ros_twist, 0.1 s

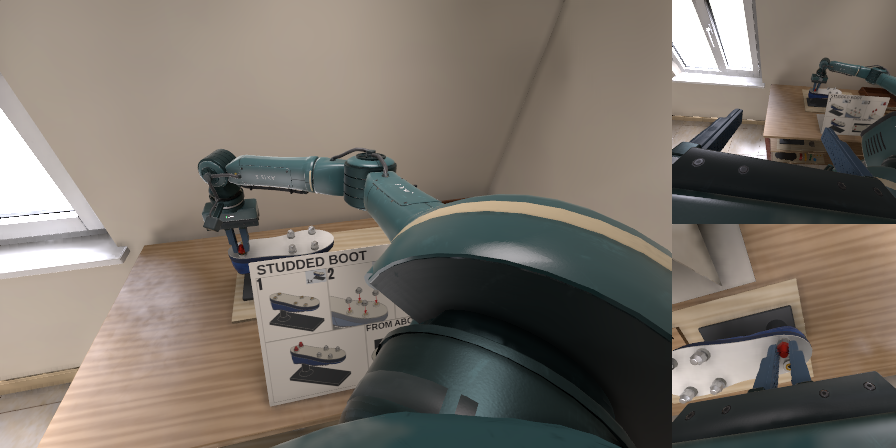R 557 -331 180, 0 1 -100, 69 73 1, 15. L 266 311 600, 64 -62 -45, -74 -66 -13, 110. Base. Head -54 38. Camera 80 -70 633, 46 -64 -62, -81 -59 0

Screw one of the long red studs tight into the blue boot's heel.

right_twist: {linear: {x: -0.001, y: -0.001, z: -0.012}, angular: {x: 0.00, y: 0.00, z: 0.00}}
right_gripper: {position: 0.000}
left_twist: {linear: {x: 0.000, y: 0.000, z: 0.000}, angular: {x: 0.00, y: 0.00, z: 0.00}}
left_gripper: {position: 0.110}
cmd_vel: {linear: {x: 0.000, y: 0.000}, angular: {z: 0.00}}
head: {pan: 0.00, tilt: 0.00}
